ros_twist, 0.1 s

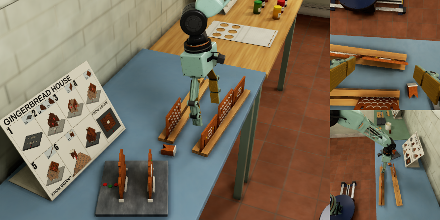R 726 314 140, -17 1 -98, 8 100 0, 142. Base. Camera 367 1457 993, 34 -74 -58, -91 -41 -1

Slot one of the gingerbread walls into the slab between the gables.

twist: {linear: {x: -0.002, y: 0.000, z: -0.104}, angular: {x: 0.00, y: 0.00, z: 0.00}}
gripper: {position: 0.142}
cmd_vel: {linear: {x: 0.000, y: 0.000}, angular: {z: 0.00}}
